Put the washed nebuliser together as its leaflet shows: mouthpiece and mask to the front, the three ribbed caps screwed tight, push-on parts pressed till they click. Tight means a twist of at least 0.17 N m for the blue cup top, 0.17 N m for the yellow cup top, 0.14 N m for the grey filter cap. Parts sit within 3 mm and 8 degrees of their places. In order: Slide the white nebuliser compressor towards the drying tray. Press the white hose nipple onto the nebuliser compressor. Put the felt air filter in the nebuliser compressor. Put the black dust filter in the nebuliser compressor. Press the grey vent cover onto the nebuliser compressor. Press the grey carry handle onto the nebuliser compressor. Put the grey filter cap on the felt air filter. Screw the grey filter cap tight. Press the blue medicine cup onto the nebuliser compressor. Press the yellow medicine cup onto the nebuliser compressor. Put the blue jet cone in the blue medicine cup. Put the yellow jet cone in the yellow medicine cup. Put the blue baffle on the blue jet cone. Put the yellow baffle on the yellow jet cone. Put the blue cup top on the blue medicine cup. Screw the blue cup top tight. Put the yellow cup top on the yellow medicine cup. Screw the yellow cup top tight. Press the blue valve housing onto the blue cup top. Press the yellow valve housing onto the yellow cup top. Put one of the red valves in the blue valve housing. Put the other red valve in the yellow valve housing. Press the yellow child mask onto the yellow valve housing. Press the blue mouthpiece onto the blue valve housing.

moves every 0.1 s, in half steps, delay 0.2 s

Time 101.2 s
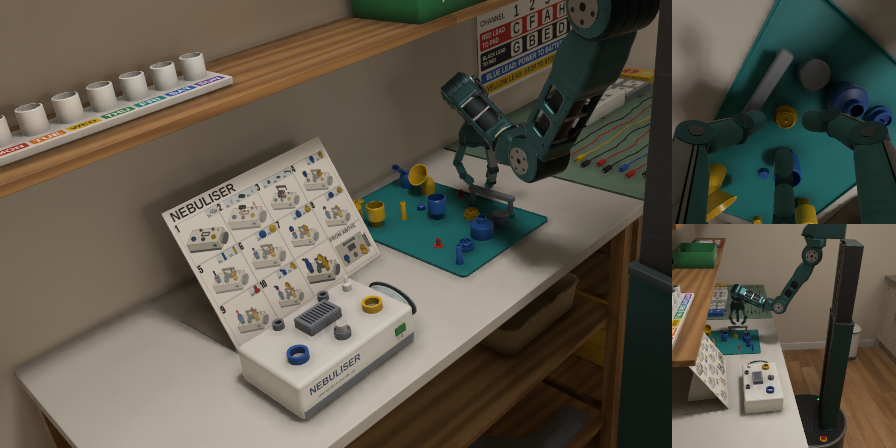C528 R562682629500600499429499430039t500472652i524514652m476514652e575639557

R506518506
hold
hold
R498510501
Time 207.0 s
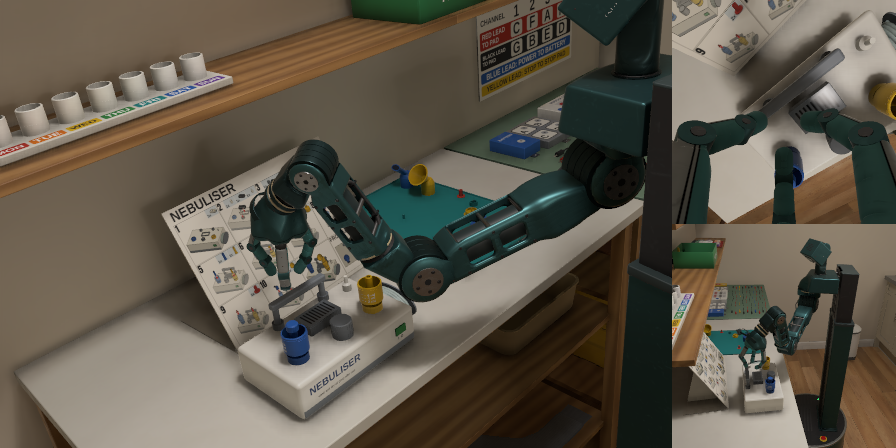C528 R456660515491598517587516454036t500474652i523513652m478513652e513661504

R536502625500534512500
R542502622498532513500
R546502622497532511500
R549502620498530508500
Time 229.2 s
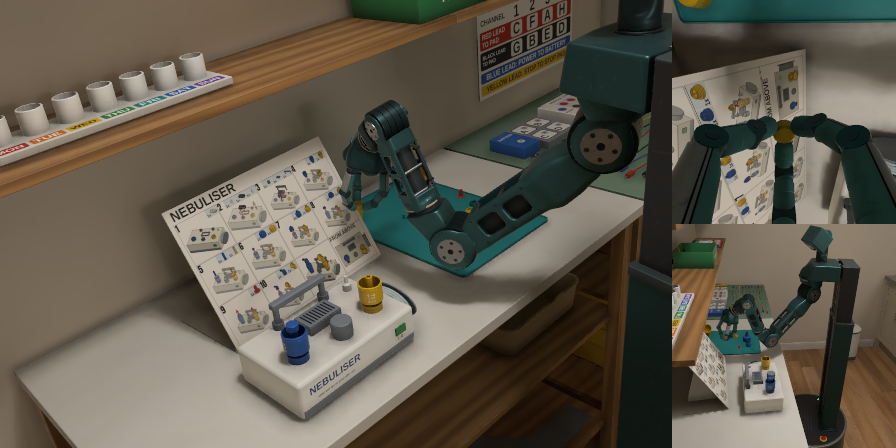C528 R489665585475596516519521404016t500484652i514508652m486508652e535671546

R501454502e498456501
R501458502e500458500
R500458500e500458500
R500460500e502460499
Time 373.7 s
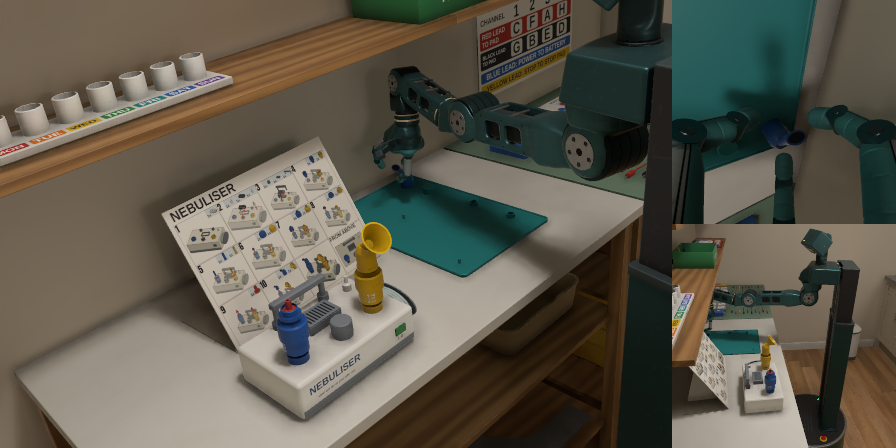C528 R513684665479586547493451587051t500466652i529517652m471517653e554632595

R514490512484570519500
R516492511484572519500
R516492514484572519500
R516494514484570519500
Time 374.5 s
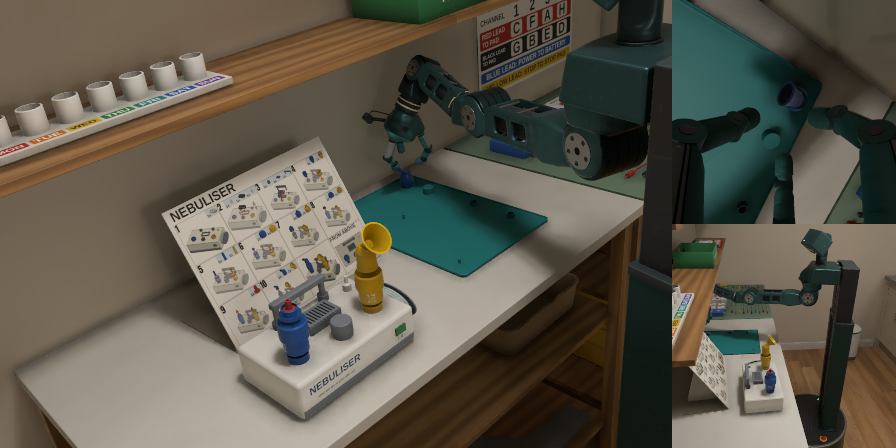C528 R520681670499593536584482551051t500466652i529517652m471517653e561632598

R504494521485566530500
R503494524485566533500
R501494528488562533500
R500494531489556532500
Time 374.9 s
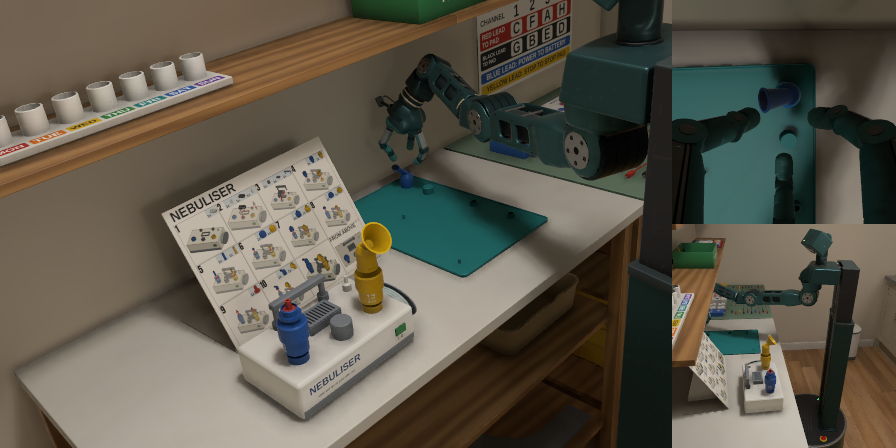C528 R521680674496596528599501512051t500466652i529517652m471517653e564635599

R499496529493548530500
R499500526495540526500
R500508519498528520500
R501512513498518513500
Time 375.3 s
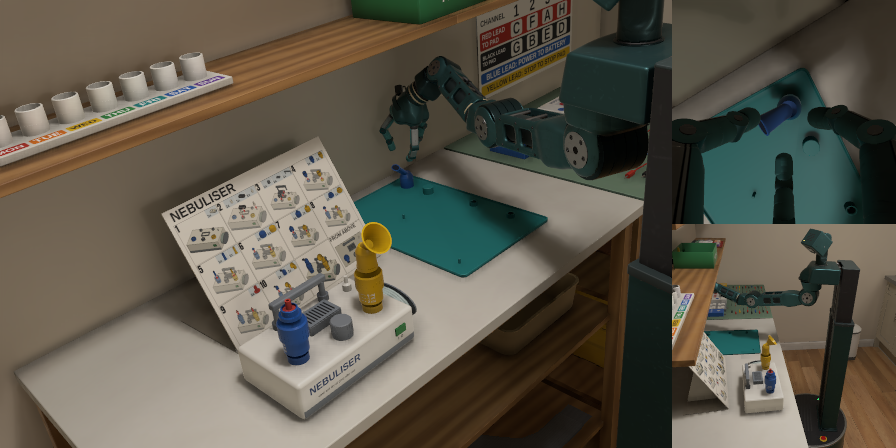C528 R521679680482595524591526466051t500466652i529517652m471517653e567640599

R500512507500510507500
hold
R500500500
hold
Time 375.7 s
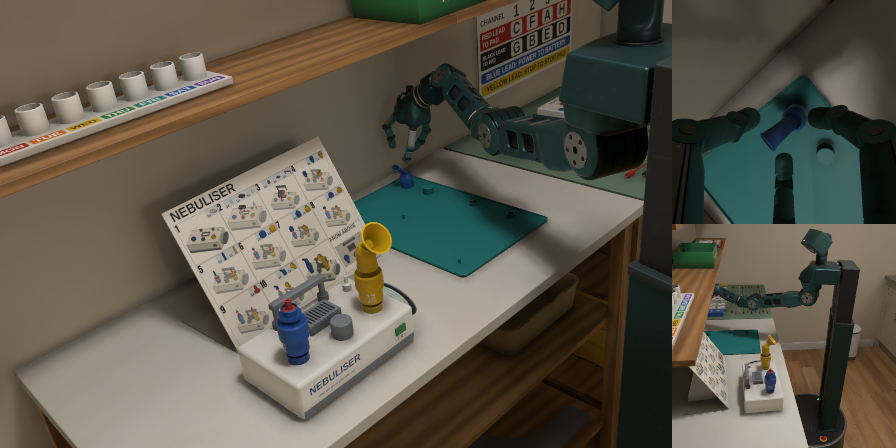C528 R521681683476594525583533455051t500466652i529517652m471517653e568643598

hold
hold
R502514499499500498500
R503528498499502498500
R501540497
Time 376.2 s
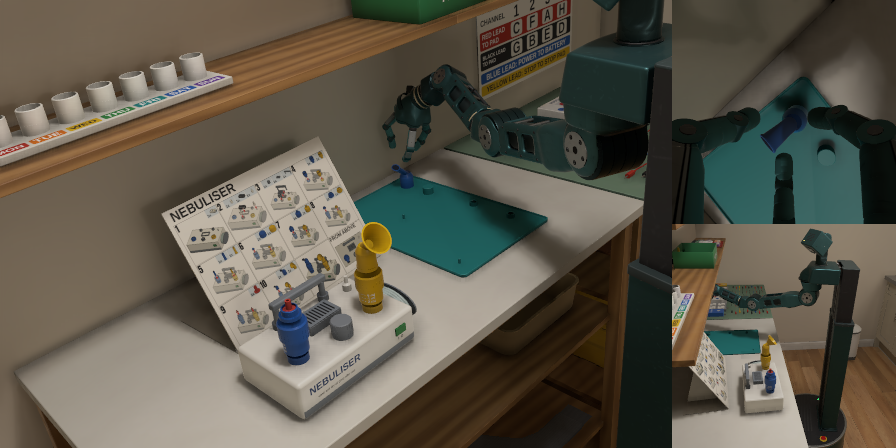C528 R521681683477594525583533455051t500466652i529517652m471517653e568643598

R499548498
R496554498
R497554495
R495548496
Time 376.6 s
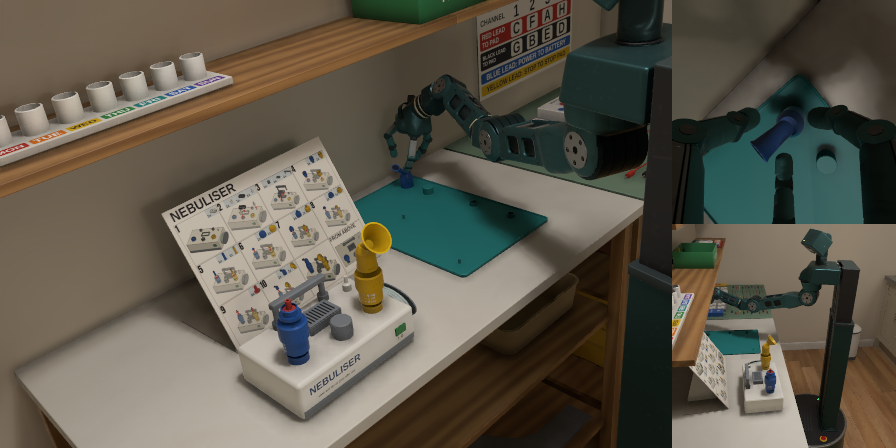C528 R521690683477594525583532454051t500466652i529517652m471517653e568647597

R496540498t500502500i498499500m503498500
R499528498t500504500i496497500m505497500
R499520498t500504500
R500510500t500504500i496497500m505497500
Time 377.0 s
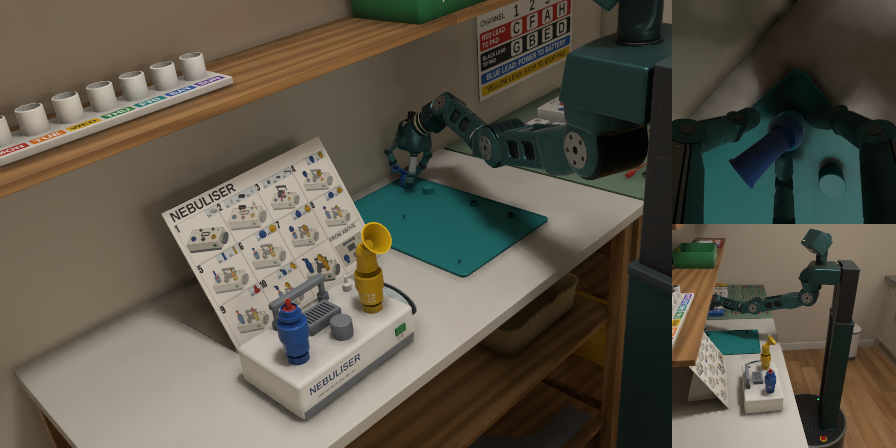C528 R520698682477594525583532454050t500467652i529517652m471517653e568648596

Rt500504500i496497500m505497500
Rt500504500i496497500m505497500
Rt500504500i496497500m505497499
R500500500t500499500i499500500m502499499
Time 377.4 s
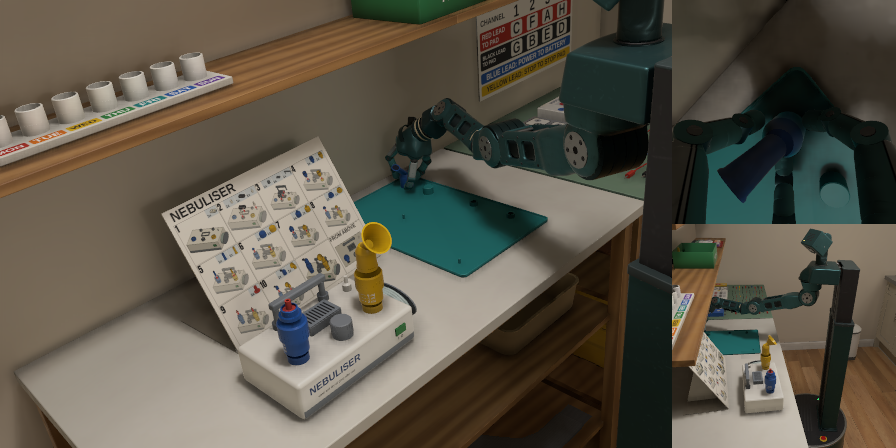C528 R520701682477594525583532454037t500473652i523513653m478513653e568649596

Rt500505498i493496497m508495496
Rt500510496i486492493m514492493
Rt500515494i482489490m518489490
Rt500513495m518490491
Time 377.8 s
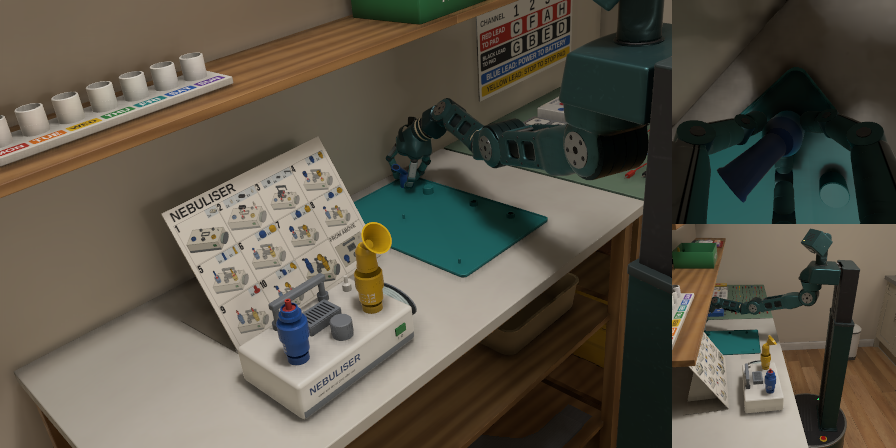C528 R520701682477594525583532454033t500474652i522513652m479512652e568649596

hold
R500496500t500515494i479488489m521488489
R500482500t500525487i468481478m532481478
R502466499t500529483i463479472m537479472
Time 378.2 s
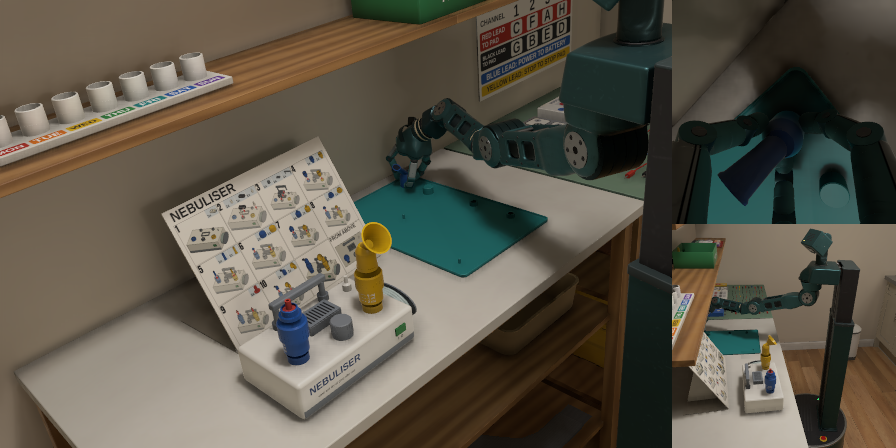C528 R520701682477594525583532454031t500476652i521512652m480511652e568649596

R505448492498498497500
R512438481493496492500t500528484
R528446457483496484500i462478472
R547462434478498479500
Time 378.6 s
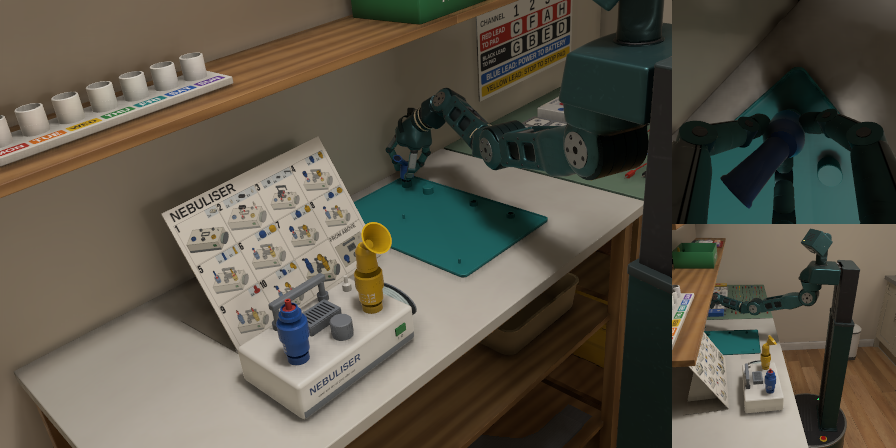C528 R521691680479595523584529455029t500477650i521512652m481511651e568649596

R559476420476500480500
R566480416480502482500
R568480412488504488500
R567478410497508495500
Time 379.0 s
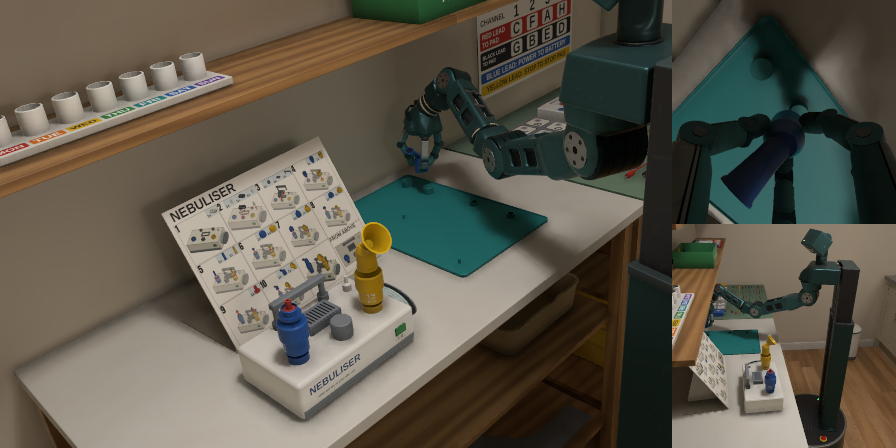C528 R533685664493599509587511452029t500477650i521512652m481511651e570657593

R567476410507510500500
R564474412514510503500
R554478423519508505500
R543482439519508505500
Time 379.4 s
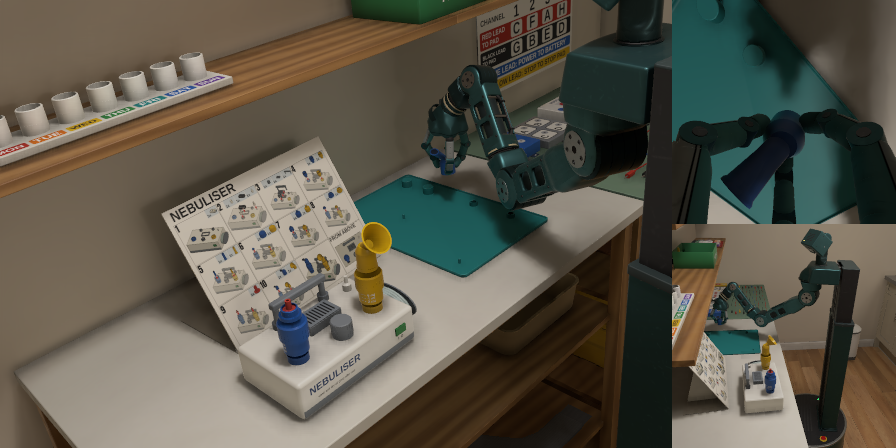C528 R547679646494599514584513447029t500477650i521512652m481511651e576673585

R530486456516506504500
R518490472512502504500t500527485i462478471m536481472
R509496488m536481472
Rm536481472
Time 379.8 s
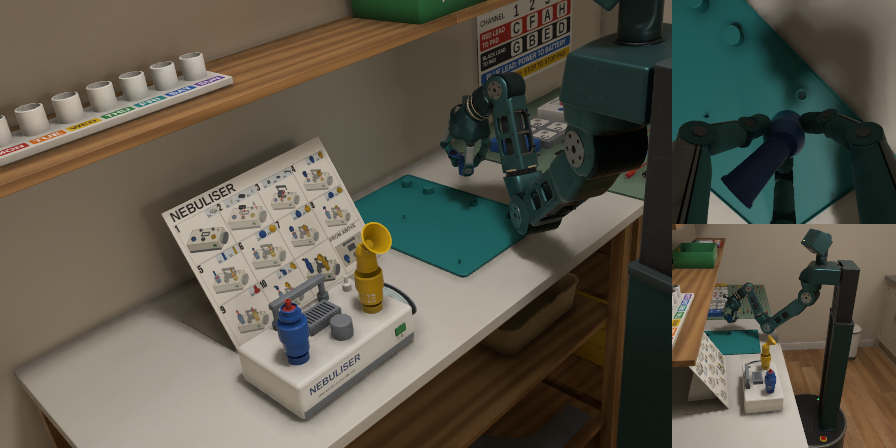C528 R554676636491596528581523446029t500477651i521512652m481511651e580682578

R500500500m536481472
Rm536481472
Rm537481472
R500494500m537481472
R500486500m537481472e499488498
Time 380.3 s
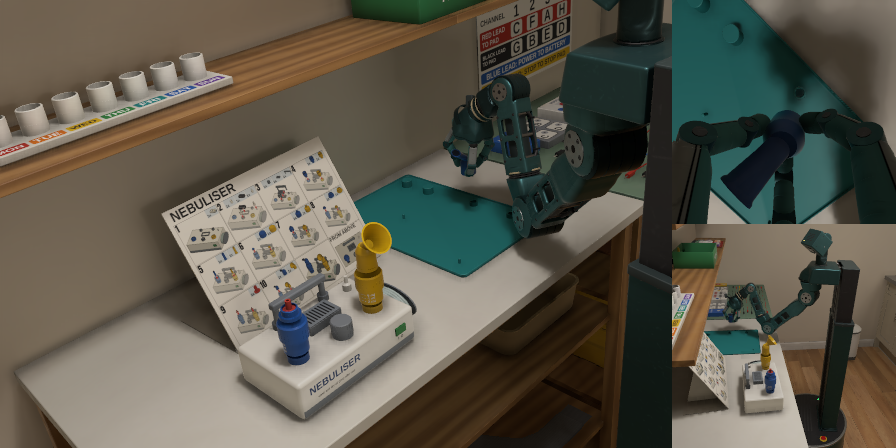C528 R554676636490596528581524446029t500477651i521512652m481511651e581682578

R500476500m537481472e500476496
R500468500m537481472e500468496
R500460500m537481473e499462498
R500452500m537481473e499454503
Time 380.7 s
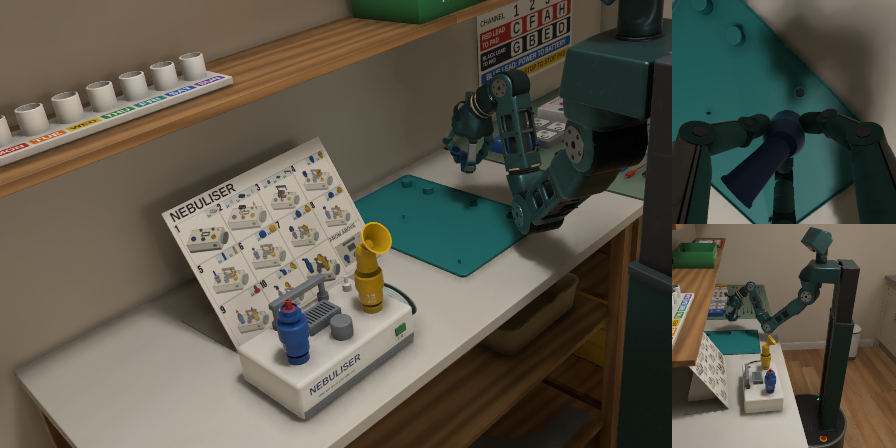C528 R554673636490596528581524446029t500477651i521512652m481511651e581679578

R500444500m537482473e497450507
R500448500m537482473e498454504
R500456500m537482473e498458501
R500460500m537482473e499460498
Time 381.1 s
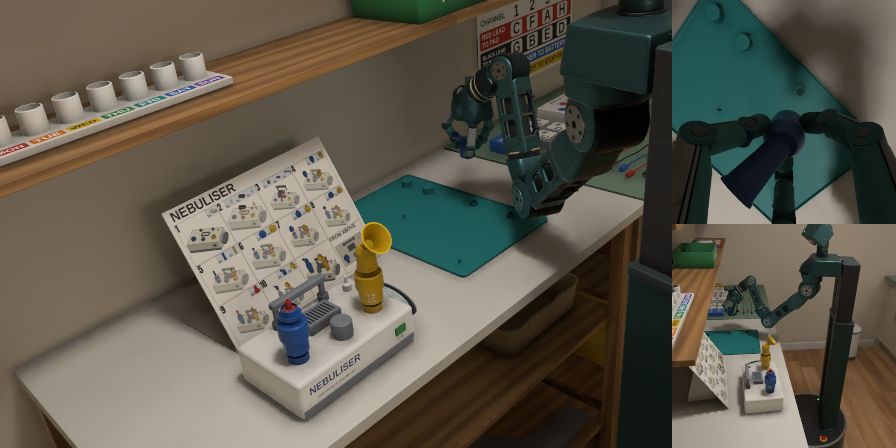C528 R554663636490596528581524446029t500477651i521512652m481511651e580670578

R500458500m537482472e499458498
R500456500m537482472e499456498
R500454500m537482472e499456498
R500454500m537482472e499456498
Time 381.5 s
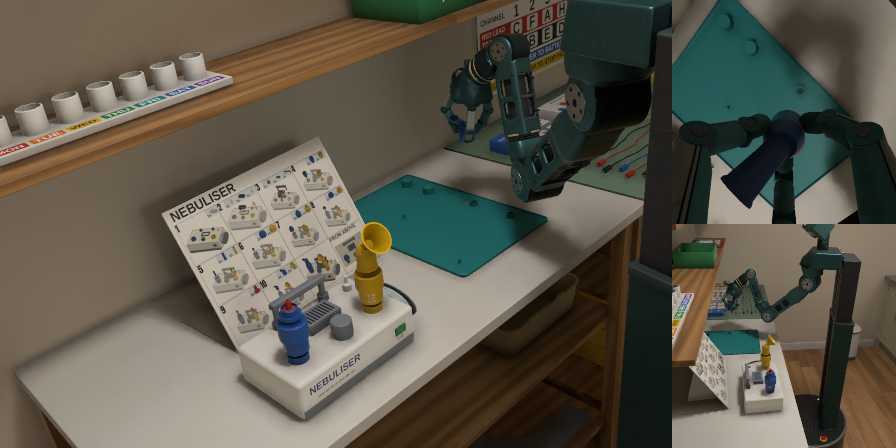C528 R554654636490596528581524446029t500477651i521512652m481511651e580660579

R500454500m537482472e499456498
R500454500m537482472e499456498
R500454500m537482472e499456498
R500456500m537483472e499456498
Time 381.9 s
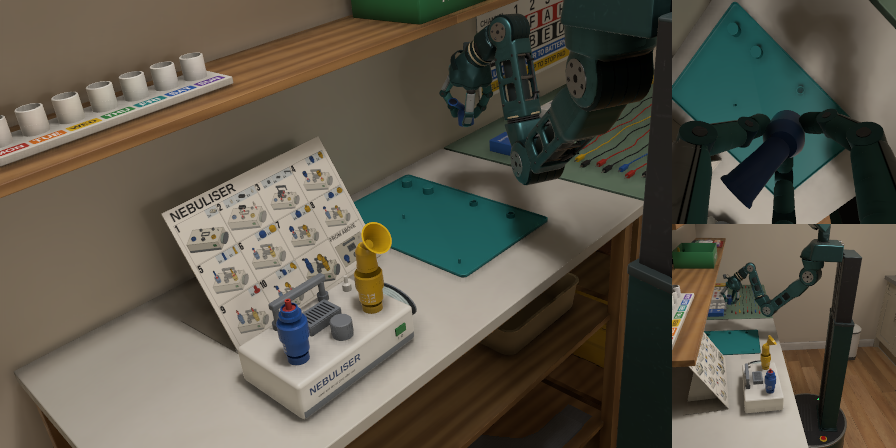C528 R554643636490596528581524446029t500477651i521512652m481511651e580648579

R500456500i462478470m537483472e499456498
R501454497m537483472e500456500
R501454497m537483472e500458500
R500458500m537483472e499458498
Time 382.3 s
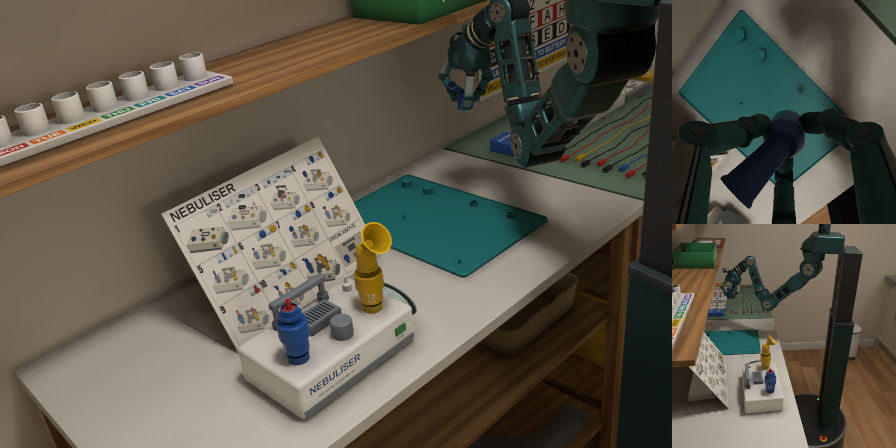C528 R554634636491596528581524446029t500477651i521512651m481511651e580641579

R500456500m537483473e499458498
R500456500m537483473e500456500
R500456500m537483473e499458498
R500458500i461478470m537483473e499458498
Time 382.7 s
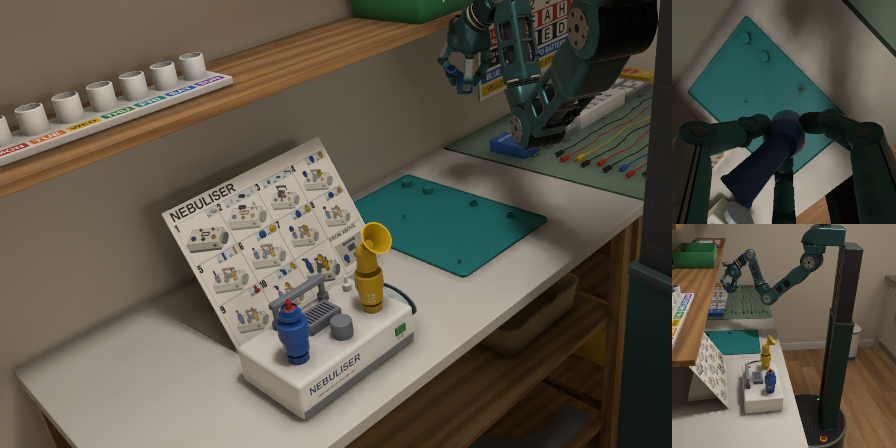C528 R554625635491596528581524446029t500477651i521512651m481511651e580632579

R500462500i461478470m537483473e500462496
R500470500m537483473e500468493
R500480500m537483473e500478493
R500490500t501527486m537483473
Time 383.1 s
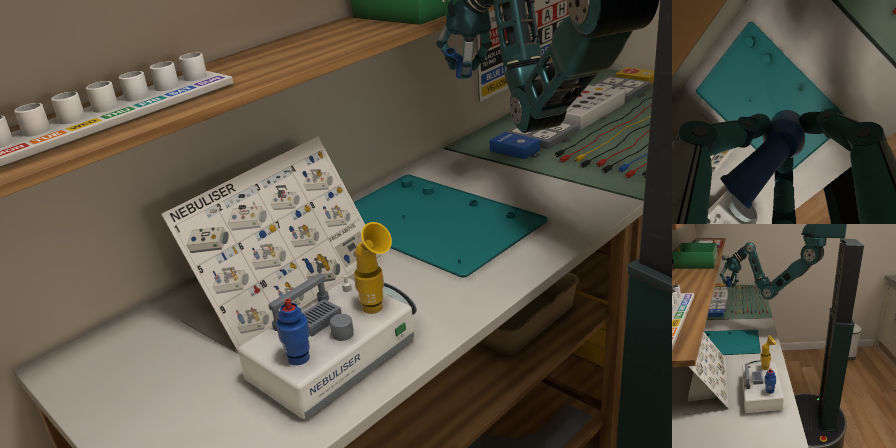C528 R554615635491596528581524446029t500477651i521512651m481511651e580621578

Rt501527486i461478469m537483473
Rt501527486i461478469m537483473
Rt501527485i461478469m537483473
Rt501527485i461478469m537483473
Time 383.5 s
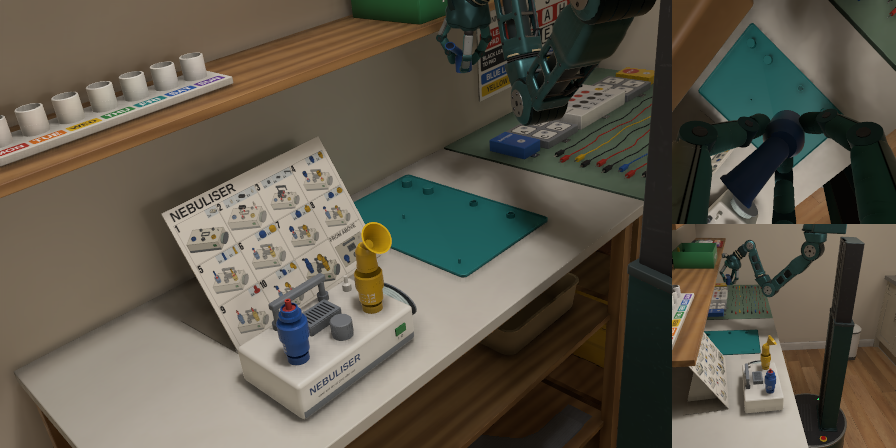C528 R554614635491596528581523446029t500477651i521512651m481511651e581620578

Rt501527485i461478469m537484473
R492502491500498500500t501527485i461478469m537484473
R482508478498494501500t501527485i461478469m537484473
R470514462496490500500t501527485i461478469m537484473
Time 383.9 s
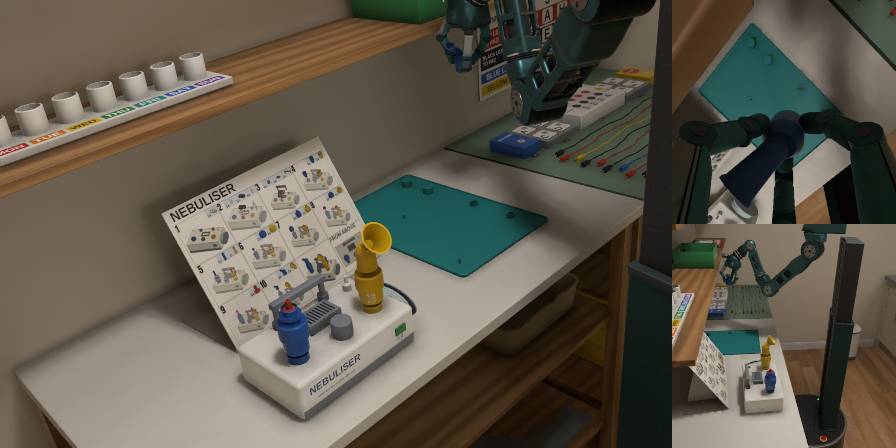C528 R554614635490596528581524446029t500477651i521512651m481511651e581620578

R459518448493486500500t501527485i461478469m537484473
R446524434491480501500t501527485m537484473
R437528424488476500500m537484474
R433530417490474499500m537484474
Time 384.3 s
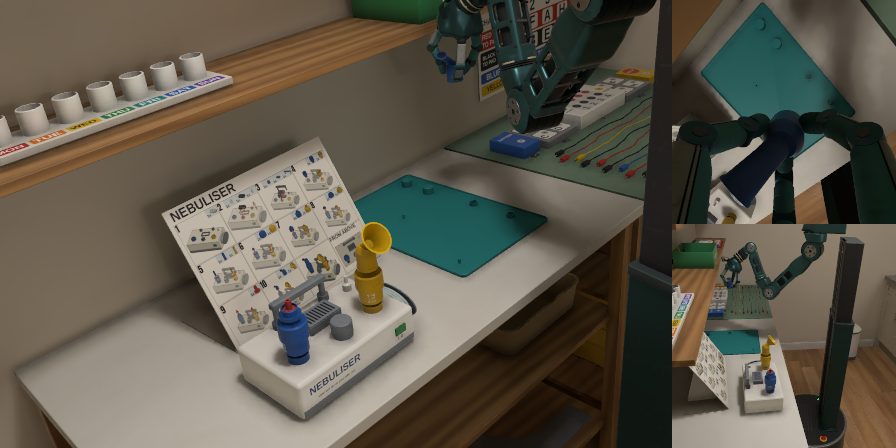C528 R547617626488597523585522453029t500477651i521512651m481511651e578622574

R432530415492472498500t501527485m537484473
R431530413492472498500t501527485m537484473
R431528413491470496500t501527485m537484473
R432526415492470495500t501527485m537484473
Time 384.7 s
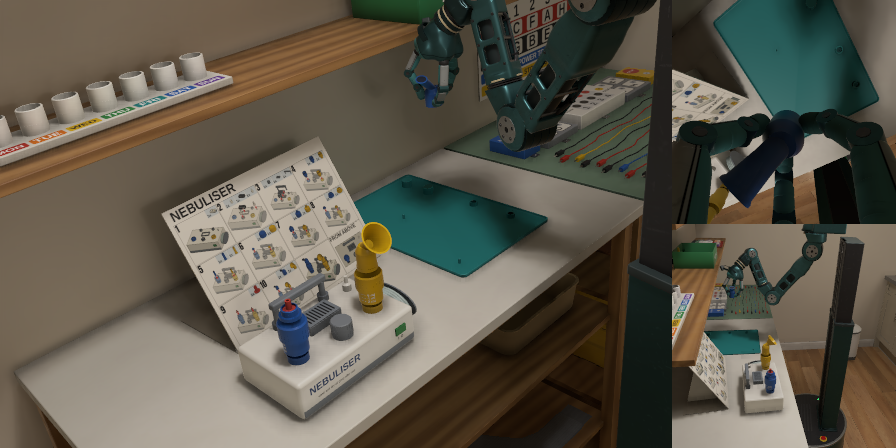C528 R532624609486598515593518469029t500477651i521512651m481511651e572627566

R433526412493468497500i461478468m537484473
R434526411493468497500m537484473
R436526410495466496500t501527486m537484474
R435524408497466495500t501527486i462478470m537484474
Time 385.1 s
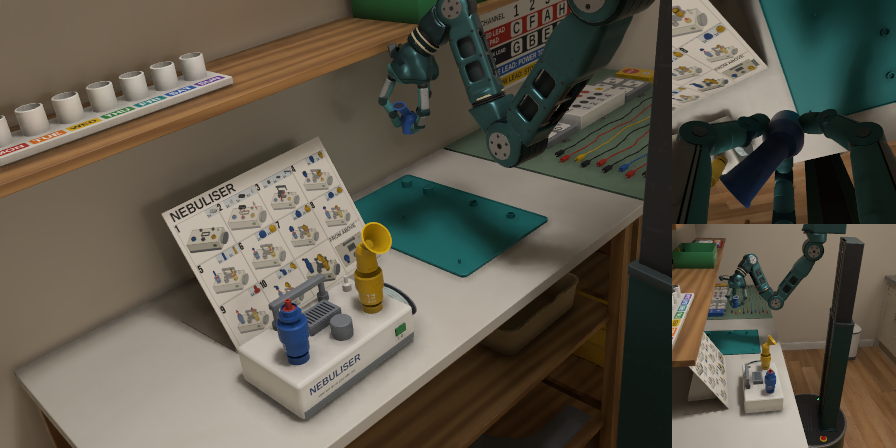C528 R518630590486599506598514490029t500477651i521512651m481511651e565630557

R435522408497466495500t501527486m537484474
R437522407496466493500t501527485i461478469m537484473
R438522406497466495500m537484474
R440520405499466494500t501527485m537484474
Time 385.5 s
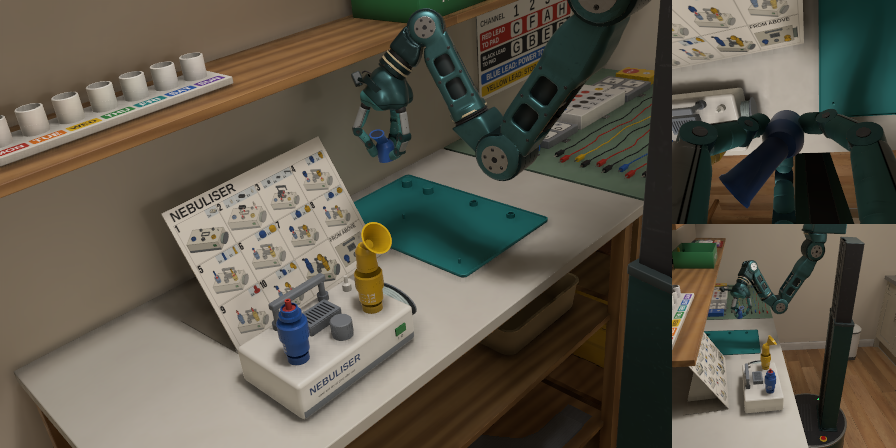C528 R504635570490599501598510514029t500477651i521512651m481511651e559632548

R440518405500464496500t501527486m537484474
R440516405498464497500t501527486m537484474
R441516403499466498500t501527485m537484474
R444514401500466500500t501527485m537484474
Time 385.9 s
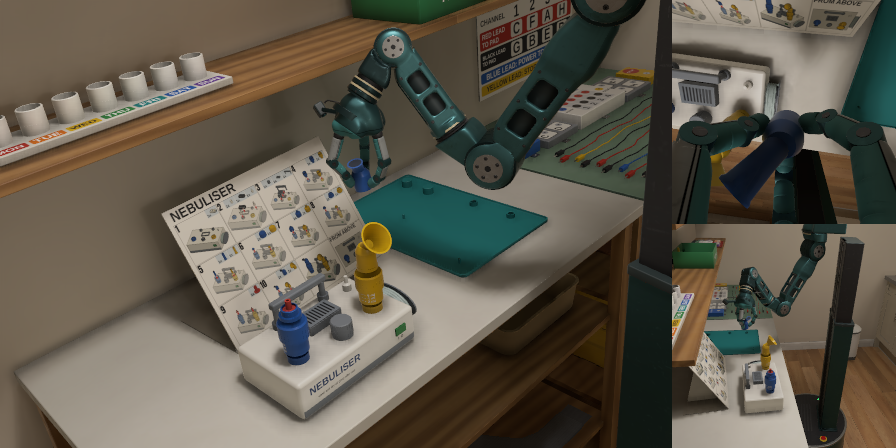C528 R490640548495600498591505542029t500477651i521512651m481511651e550631538

R444512401500466500500t501527485m537484474
R447510401498466504500t501527485m537485474
R449510400497466507500t501527485m537485474
R451510401495468510500t501527485m537485474
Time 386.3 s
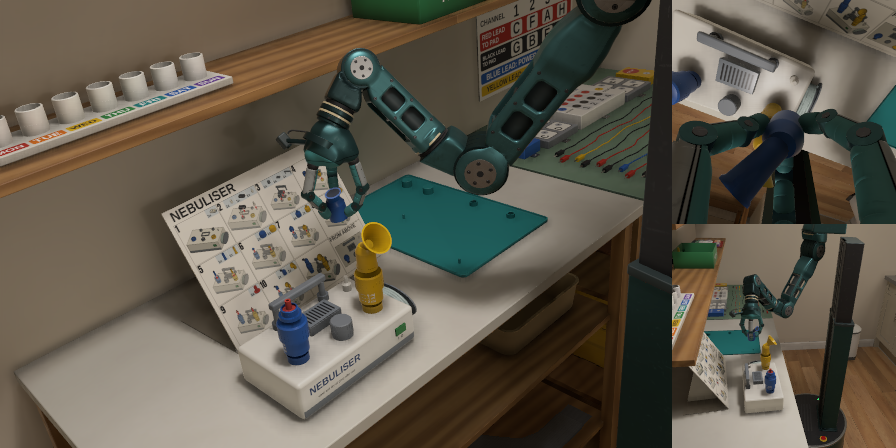C528 R478643526496600497577504563029t500477651i521512651m481511651e544628529

R450510399492468514500t501527485m537485474
R453510400488468519500t501527485m537485474
R455508403485472521500t501527485m537485474
R461510416483478522500t501527485m537485474
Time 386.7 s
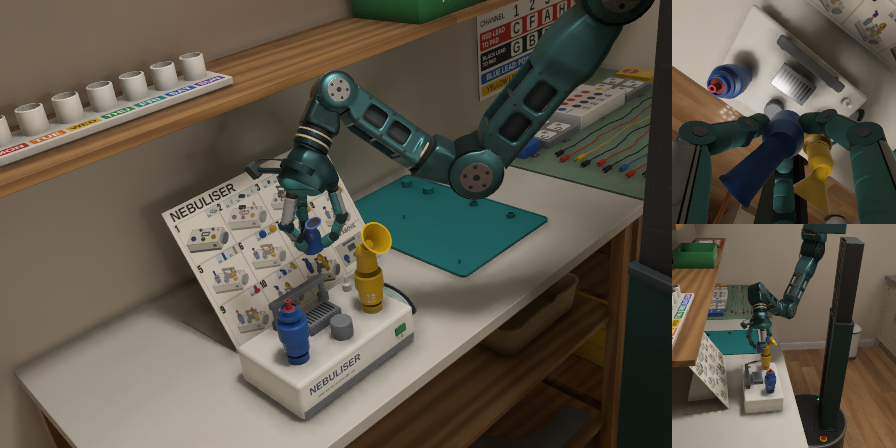C528 R467645505489599491559514579029t500477651i521512651m481511651e540626522

R467514434485482521500t501527485m537485474
R476522453489488516500t501527486m537485474
R486526473490494511500t501527486m537485474
R494520490494498506500t501527485m537485474
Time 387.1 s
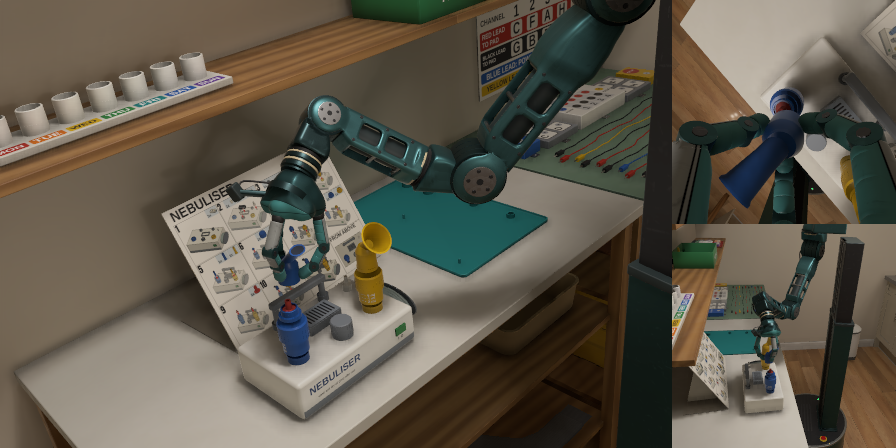C528 R460648489478595479545529585029t500477651i521512651m481511651e540626518

R499510498t501527485m537485474
R500502500t501527485m537485474
Rt501527485m537485474
Rt501527486m537485475
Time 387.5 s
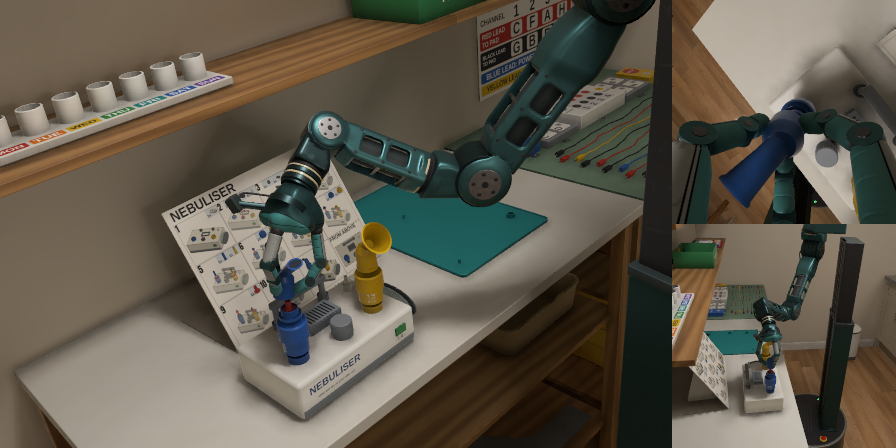C528 R459651488475594476543532584029t500477651i521512651m481511651e542627518

R500500500503498498500t501527486m537485475
R501500502509496492500t501527486m537485475
R500502500513494490500t501527486m537485475
R500500500513494490500t501527486m537485475
R500500500509496492500t501527486m537485475
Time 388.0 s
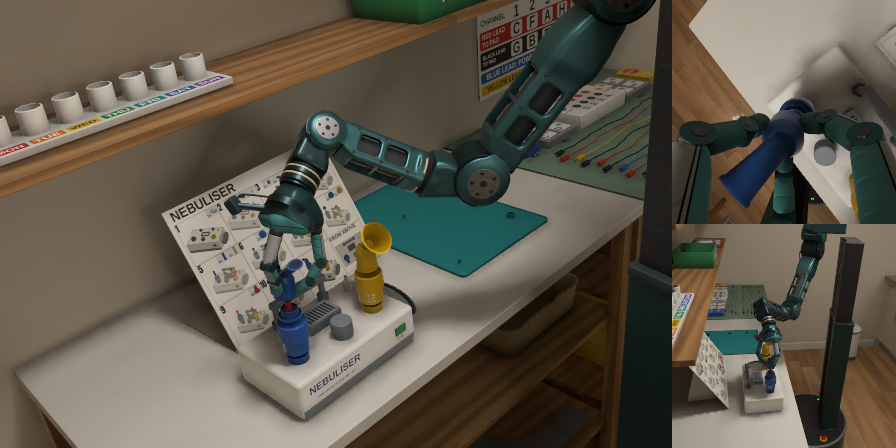C528 R459651488479596480543527586029t500477651i521512651m481511651e539625517

R500498500t501527486m537485475
Rt501527486m537485475
Rt501527486m537485475
Rt501527486m537485475
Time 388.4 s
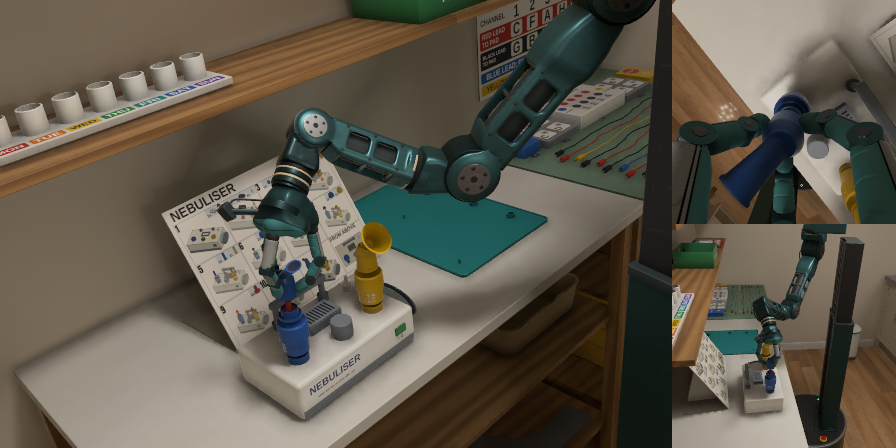C528 R459651488484597485542521589029t500477651i521512651m481511651e537623516

R500508500t501527486m537485475
R501518502t501527486m537485475
R503524501499500498500t501527486m537485475
R501524502t501527486m537486475
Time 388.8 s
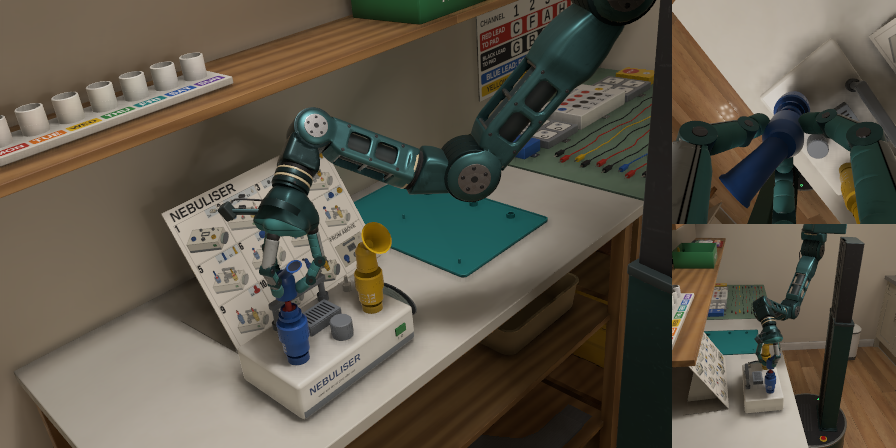C528 R459652488484597485542521588029t500477651i521512651m481511651e537623516

R500520500t501527486m537486475
R500516500t501527486m537486475
R500514500t501527486m537486475
R500514500t501527486m537486475
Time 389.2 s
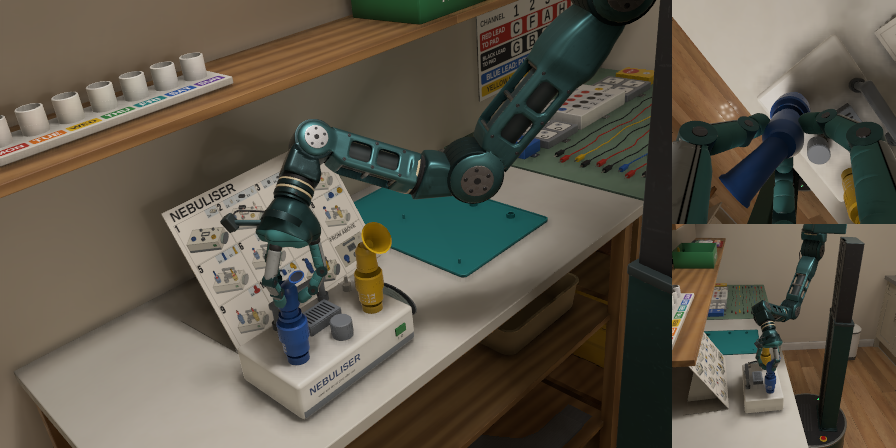C528 R459657488484597484542521588029t500477651i521512651m481511651e538625516

R503518501t501527485m537486475
R503524501t501527486i462478470m537486475
R500532500t501527486i463478471m537486475
R500536500t501527485m536486475
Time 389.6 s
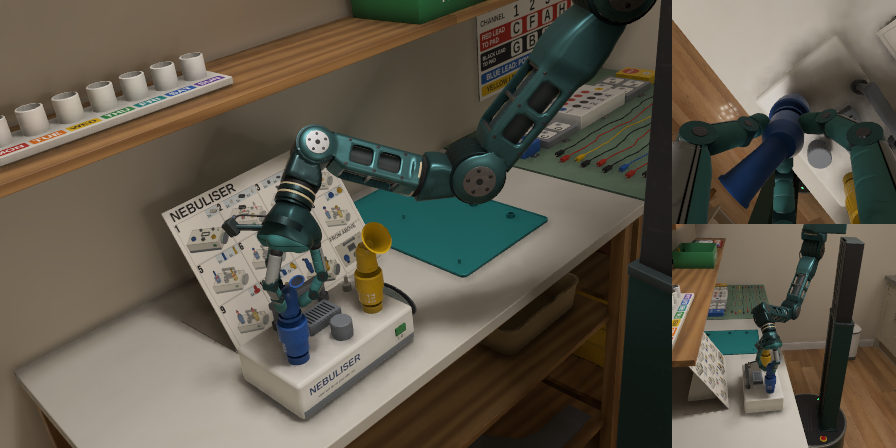C528 R459658488483597484541522588029t500477651i521512651m482511651e539625516

R503542501t500529484i464479474m536479473
R500546500
R500546500
R500538500
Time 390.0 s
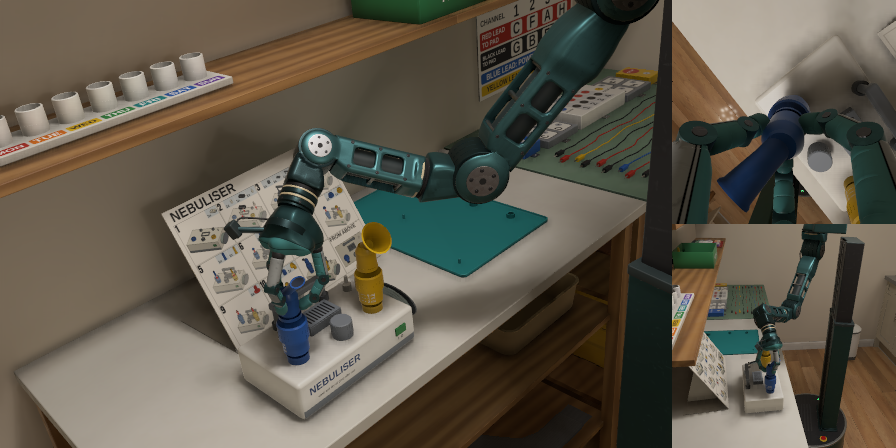C528 R459660488482597484541523588028t500477651i521512651m482510650e539625516

hold
hold
R500518500
R500504500t500522489i471483483m527484482
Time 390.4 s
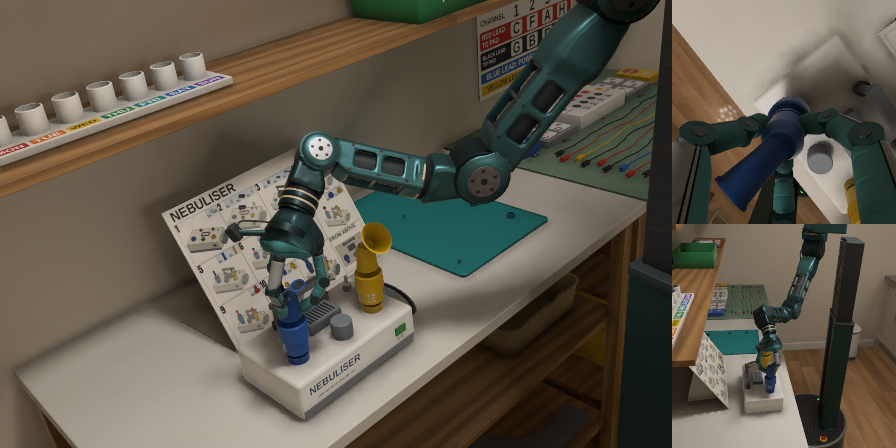C528 R459661488482597484541522588029t500477651i521512650m482510650e539625516

R500500500t500508497i489494496m510494496
R500500500t500499500i499500500m501500500
Rt500499500i501500500m500500499
Rt500499499m500500499
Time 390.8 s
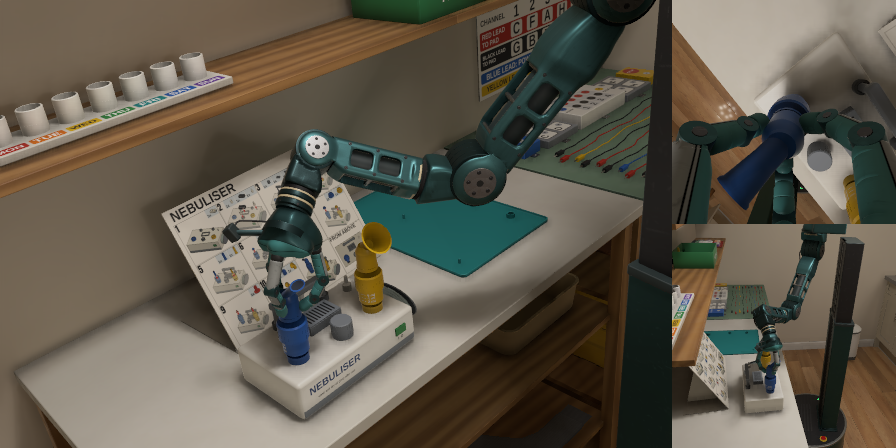C528 R459660488484598485542521589030t500476651i522512651m481511651e539625516

Rt500498499i501500499m499501499
Rt500495500i504502500m494504500
Rt500492501i506504501m491505501
Rt500495501i506504501m491505501
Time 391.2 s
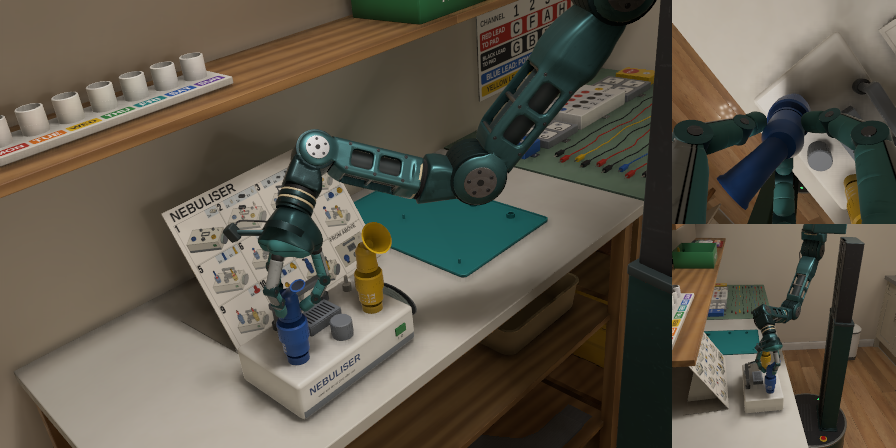C528 R459660488484597484542521588035t500473651i523514651m480512651e539625516

Rt500497501i503502501m495503501
Rm498501501
R500498500
R500486500
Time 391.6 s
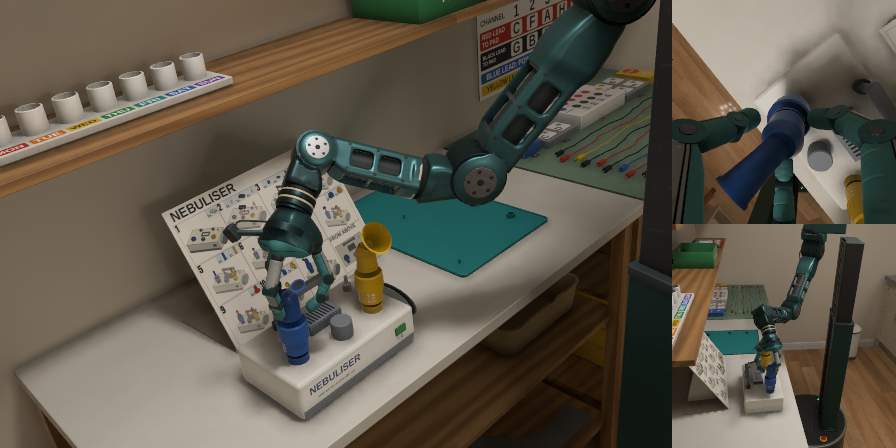C528 R459660488484597484542521588051t500466652i529517652m471517652e539625516

R498468501
R499448503
R498434504
R498418501
